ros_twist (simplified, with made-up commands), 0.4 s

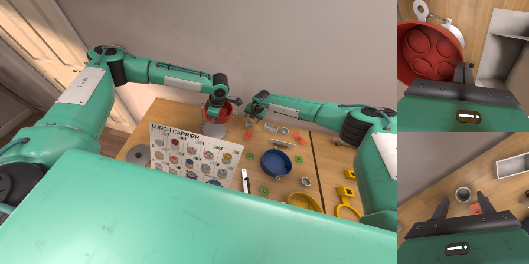R 726 -184 62, 19 -8 -98, -38 -93 0, 66. L 549 43 202, 0 0 -100, -99 13 0, 3. Base. Camera 126 17 738, 52 13 -84, 25 -97 0

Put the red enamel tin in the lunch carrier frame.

right_twist: {linear: {x: 0.000, y: 0.000, z: 0.000}, angular: {x: 0.00, y: 0.00, z: 0.00}}
right_gripper: {position: 0.067}
left_twist: {linear: {x: -0.001, y: 0.001, z: -0.022}, angular: {x: 0.00, y: 0.00, z: 0.00}}
left_gripper: {position: 0.000}
cmd_vel: {linear: {x: 0.000, y: 0.000}, angular: {z: 0.000}}
